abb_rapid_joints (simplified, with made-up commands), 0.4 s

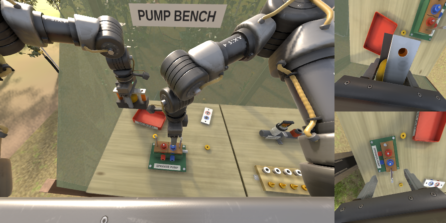R joints 113 2 -101 125 -69 13 125, 360 -27 228, 0 0 -100, 100 -3 1, 74. L joints 118 21 -116 101 -70 22 74, 528 171 257, 0 0 -100, -100 9 0, 56. Torso joints 777. Base. Head 0 50. Camera 128 0 649, 64 0 -77, 0 -100 0
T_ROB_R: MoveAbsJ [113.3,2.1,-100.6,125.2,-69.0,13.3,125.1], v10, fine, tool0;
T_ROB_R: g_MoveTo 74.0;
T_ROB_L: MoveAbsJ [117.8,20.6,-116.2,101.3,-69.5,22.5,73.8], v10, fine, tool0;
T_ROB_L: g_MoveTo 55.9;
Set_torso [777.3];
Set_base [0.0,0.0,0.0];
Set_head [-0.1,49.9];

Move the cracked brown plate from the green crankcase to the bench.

T_ROB_R: MoveAbsJ [113.2,2.2,-100.5,125.2,-69.1,13.3,127.8], v10, fine, tool0;
T_ROB_L: MoveAbsJ [118.0,20.6,-116.0,101.5,-69.6,22.6,74.1], v10, fine, tool0;
T_ROB_L: g_MoveTo 45.7;
Set_base [0.2,0.0,0.0];
